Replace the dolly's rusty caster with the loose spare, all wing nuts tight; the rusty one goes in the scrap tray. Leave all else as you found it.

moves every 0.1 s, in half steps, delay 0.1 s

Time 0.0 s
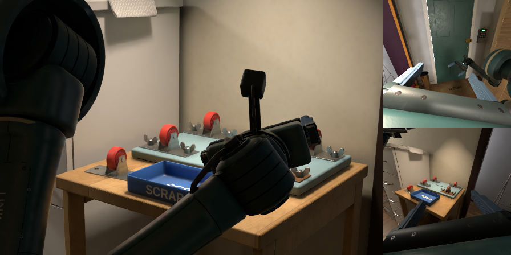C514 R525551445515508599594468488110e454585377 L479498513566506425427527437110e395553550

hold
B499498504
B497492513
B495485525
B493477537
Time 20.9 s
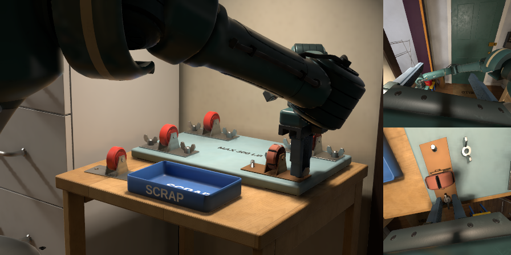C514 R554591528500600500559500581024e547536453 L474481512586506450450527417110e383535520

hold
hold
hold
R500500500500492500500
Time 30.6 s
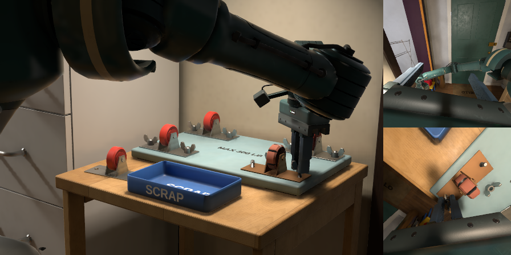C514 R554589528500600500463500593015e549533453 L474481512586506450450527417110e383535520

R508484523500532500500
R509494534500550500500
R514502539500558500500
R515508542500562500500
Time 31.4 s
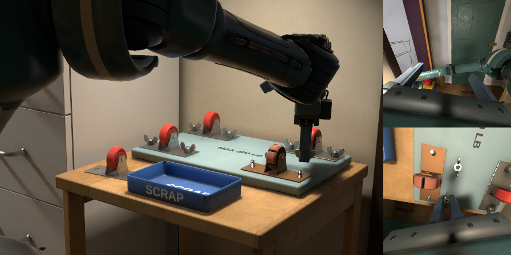C514 R559589541500600500530500595015e539530469 L474481512586506450450527417110e383535520

R501524504500518500500
R500518500
R501510498500500500510
hold
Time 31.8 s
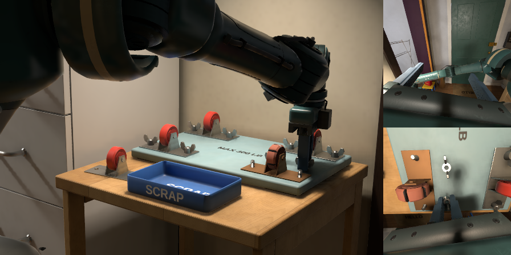C514 R559593542500600500541500591015e538531470 L474481512586506450450527417110e383535520

R500500500500500500500
hold
hold
hold
R499474502501504502530e503498497
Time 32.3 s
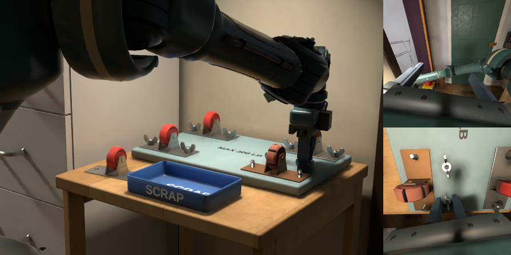C514 R559593542500600500541500591025e538531470 L474481512586506450450527417110e383535520

R499448502503512505500e509492492
R498442501507530510500
R496448501510548515500
R490452499515562521500
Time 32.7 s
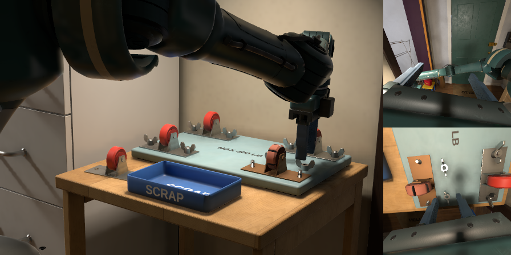C514 R558583542495600504555499584051e541530467 L474480512586506450450527417110e383535520

R482450497519568522500
R472460488522570519500
R464472481525568515500
R459486476528570512500
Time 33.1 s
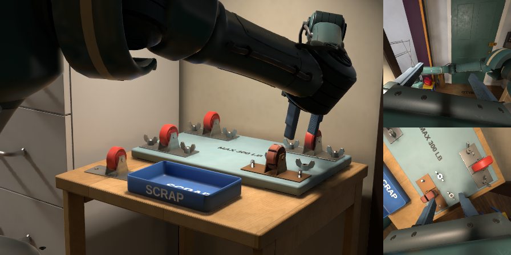C514 R554574541488596524588499547055e548536452 L474481512586506450450527417110e383535520

R459494476526570510500e514540415
R459500476527568506500
R461502476529568502500
R464502473528568498500
